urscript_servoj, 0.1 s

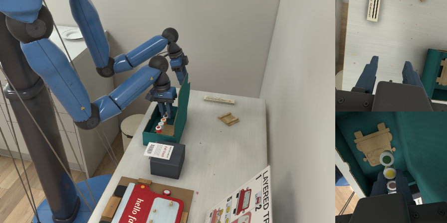R joints -38 10 107 -7 -111 -36, 426 22 128, 14 -3 -99, 94 -32 14, 20. L joints 14 4 115 8 -103 -23, 495 287 143, 30 -7 -95, -22 -98 0, 48. Torso joints 728. Base. Camera 476 -964 853, -4 81 -59, 100 5 0
servoj([-0.6586, 0.1711, 1.8611, -0.1153, -1.9381, -0.6310]) # right
rq_move(201) # right
servoj([0.2434, 0.0725, 2.0085, 0.1411, -1.7968, -0.4094]) # left
rq_move(125) # left
set_torso([0.728])
set_base([0.000, 0.000, 0.0000])

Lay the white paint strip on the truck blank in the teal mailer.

servoj([-0.7125, 0.2613, 1.6955, -0.1061, -1.8789, -0.6548]) # right
rq_move(228) # right
set_base([0.000, 0.000, 0.0002])
